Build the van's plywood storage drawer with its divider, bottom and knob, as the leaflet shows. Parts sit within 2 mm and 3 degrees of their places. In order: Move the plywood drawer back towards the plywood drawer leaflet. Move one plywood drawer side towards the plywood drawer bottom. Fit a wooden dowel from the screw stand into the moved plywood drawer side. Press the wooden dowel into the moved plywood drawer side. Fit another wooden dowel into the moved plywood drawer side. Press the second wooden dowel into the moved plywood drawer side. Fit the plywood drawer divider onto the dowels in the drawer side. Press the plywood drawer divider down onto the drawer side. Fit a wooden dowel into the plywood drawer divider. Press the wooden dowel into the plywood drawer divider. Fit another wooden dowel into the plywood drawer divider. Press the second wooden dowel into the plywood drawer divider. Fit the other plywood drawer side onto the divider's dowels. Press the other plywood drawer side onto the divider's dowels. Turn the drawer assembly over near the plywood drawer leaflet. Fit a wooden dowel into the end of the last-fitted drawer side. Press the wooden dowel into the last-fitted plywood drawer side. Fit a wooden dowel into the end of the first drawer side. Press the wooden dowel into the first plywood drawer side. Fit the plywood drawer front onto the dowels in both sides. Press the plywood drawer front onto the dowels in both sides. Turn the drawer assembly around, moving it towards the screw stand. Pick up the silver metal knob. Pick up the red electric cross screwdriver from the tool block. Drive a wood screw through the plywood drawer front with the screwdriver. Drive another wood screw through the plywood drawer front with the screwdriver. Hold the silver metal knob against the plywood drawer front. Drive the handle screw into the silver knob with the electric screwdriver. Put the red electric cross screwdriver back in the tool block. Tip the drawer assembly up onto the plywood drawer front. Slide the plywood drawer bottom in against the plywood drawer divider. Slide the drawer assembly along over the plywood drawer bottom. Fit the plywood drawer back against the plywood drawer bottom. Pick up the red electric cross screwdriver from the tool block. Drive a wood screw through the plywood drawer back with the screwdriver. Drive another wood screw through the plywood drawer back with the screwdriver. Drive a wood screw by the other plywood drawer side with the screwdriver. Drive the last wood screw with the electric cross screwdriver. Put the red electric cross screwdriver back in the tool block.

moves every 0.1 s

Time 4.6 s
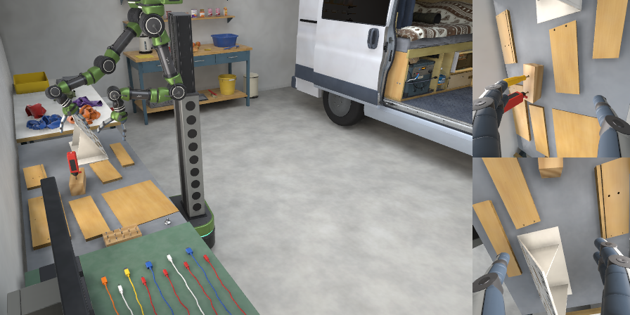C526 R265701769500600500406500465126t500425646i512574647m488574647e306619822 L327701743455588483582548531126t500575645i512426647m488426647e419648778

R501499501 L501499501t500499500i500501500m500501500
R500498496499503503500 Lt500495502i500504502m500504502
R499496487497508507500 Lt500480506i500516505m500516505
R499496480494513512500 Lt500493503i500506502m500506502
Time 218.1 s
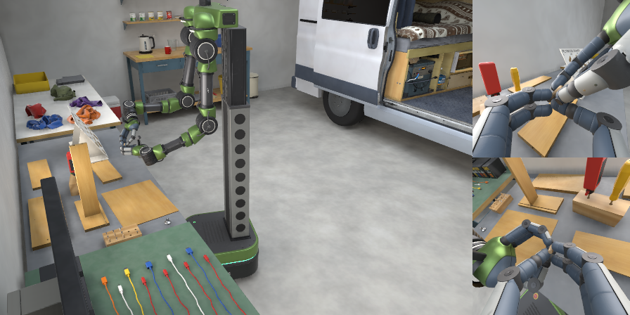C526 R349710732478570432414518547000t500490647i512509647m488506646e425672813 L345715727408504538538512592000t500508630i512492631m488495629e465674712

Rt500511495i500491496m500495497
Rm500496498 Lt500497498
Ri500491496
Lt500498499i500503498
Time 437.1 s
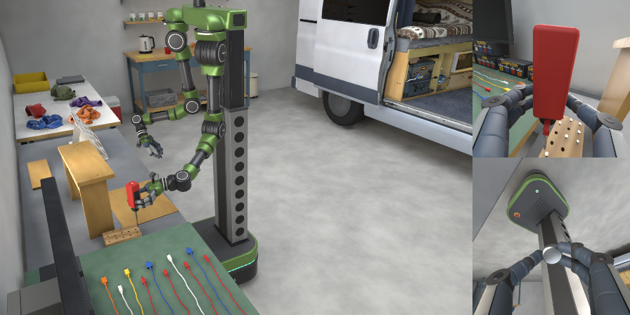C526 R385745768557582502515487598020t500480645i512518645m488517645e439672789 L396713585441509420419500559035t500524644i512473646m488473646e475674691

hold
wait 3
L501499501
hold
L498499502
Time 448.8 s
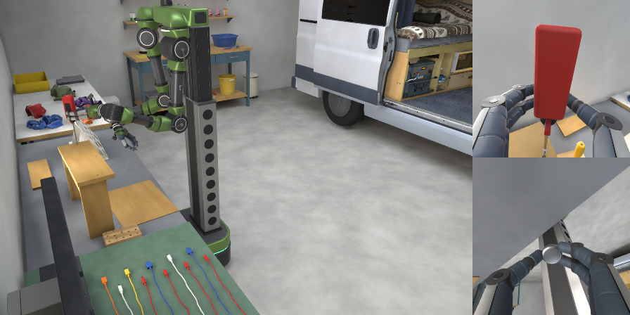C526 R340745798557582502515487598020t500480645i512518645m488517645e393672819 L306648679401509494494500600035t500525644i512473646m488473646e424673717

L501507501
L502507501
L502507501
L502507501
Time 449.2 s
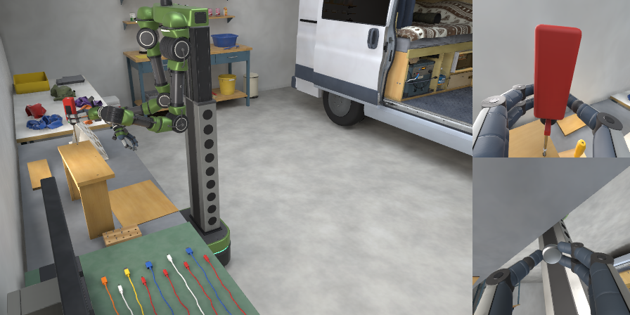C526 R340745798557582502515487598020t500480645i512518645m488517645e393672819 L306651679401509494494500600035t500525644i512473646m488473646e425673717

L501507501
L501509501
L501511500
L500514500
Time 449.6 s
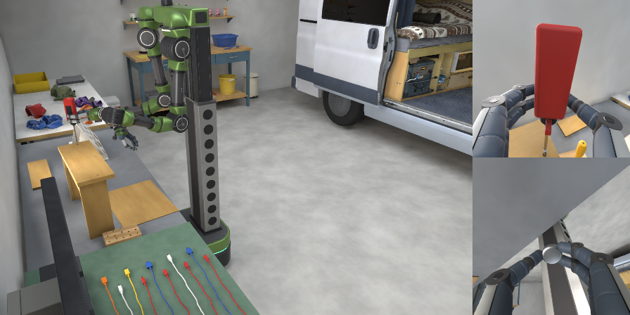C526 R340745798557582502515487598020t500480645i512518645m488517645e393672819 L306651679401508494494500600035t500526644i512474646m488474646e425673718

L500514500t500458475i500536485m500536485
L500514500
L500514499
L500515499501500497500
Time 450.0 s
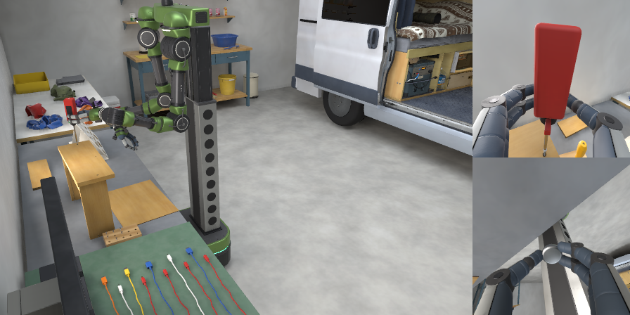C526 R340745798557582502515487598020t500480645i512518645m488517645e393672819 L306652679400507493493501600035t500525644i512473646m488473646e426673718

hold
hold
L499515499
hold
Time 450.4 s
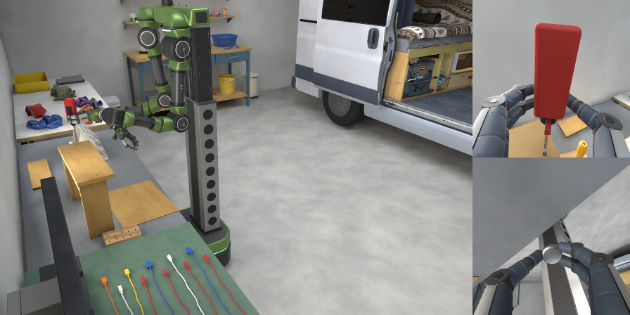C526 R340745798557582502515487598020t500480645i512518645m488517645e393672819 L306652679401507493493501600035t500525644i512473646m488473646e426673718

hold
L500515499
hold
L500515500
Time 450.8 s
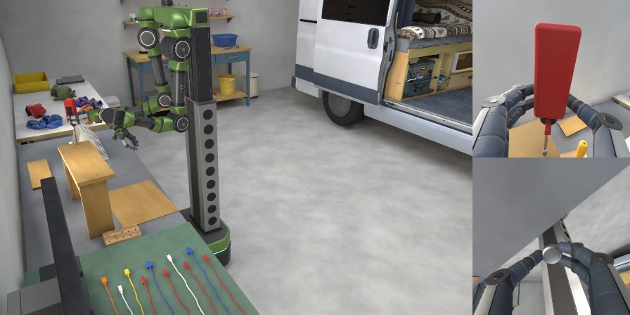C526 R340745798557582502515487598020t500480645i512518645m488517645e393672819 L306652679401507493493501600035t500525644i512473646m488473646e426673718

hold
Rt500541475i500467482
L499515499
hold
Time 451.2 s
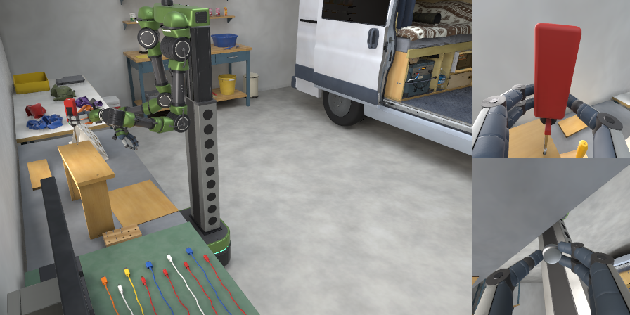C526 R340745798557582502515487598020t500480645i512518645m488518645e393672819 L306653679401507492492501600035t500525644i512473646m488473646e426673718

hold
L500515499
hold
L500515499
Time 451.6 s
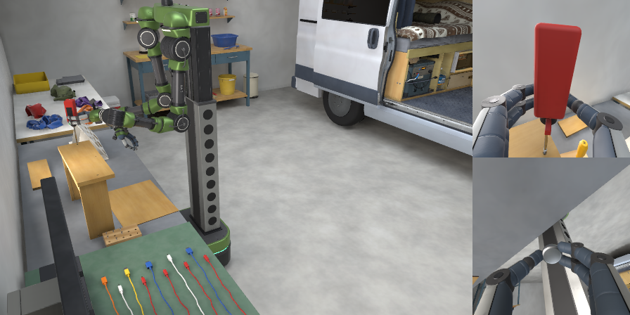C526 R340745798557582502515487598020t500480645i512518645m488518645e393672819 L306653679401507492492501600035t500525644i512473646m488473646e426673718

hold
L499515499
hold
L499515500
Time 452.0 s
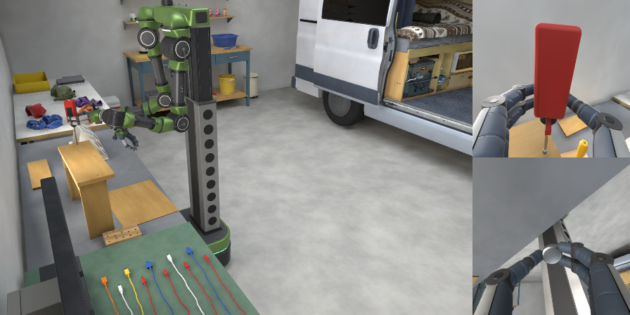C526 R340744798557582502515487598020t500480645i512518645m488518645e393672819 L306653679401507492492501600035t500525644i512473646m488473646e426673718

hold
L500515499
L500515499
L500515499
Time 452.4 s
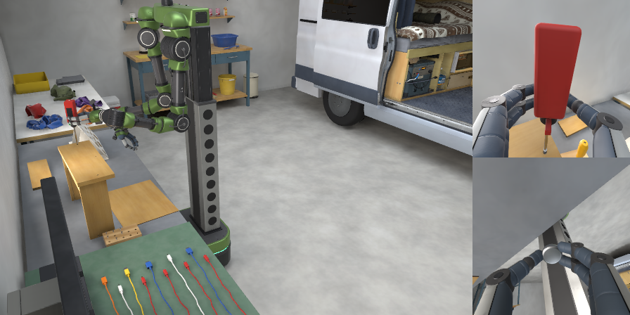C526 R340744798557582502515487598020t500480645i512518645m488518645e393672819 L306654679401507492492501600035t500525644i512473646m488473646e426673718

hold
L499515499
L499515499
hold
